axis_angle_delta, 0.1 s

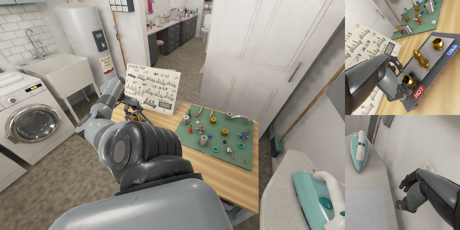R 527 -238 1109, 0 0 -100, 98 18 0, 34, tips 17 21 123, 26 72 125, 6 72 125, -15 72 121. L -21 783 955, -6 2 -100, -98 -16 5, 17, tips 17 -23 107, 26 -70 109, 6 -44 75, -13 -40 67. Base. Head 77 43. Camera 69 81 1551, 17 72 -68, 97 -23 0

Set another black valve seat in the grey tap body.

right position: 0.0 0.0 0.0; gripper: 3.5; thumb: 0.0 0.0 0.0; index: 0.0 0.0 0.0; middle: 0.0 0.0 0.0; ring: 0.0 0.0 0.0
left position: 0.0 0.0 0.4; gripper: 1.8; thumb: 0.0 0.0 0.0; index: 0.0 0.0 0.0; middle: 0.0 0.0 -0.1; ring: 0.0 0.0 0.0
base: 0.0 0.0 0.0
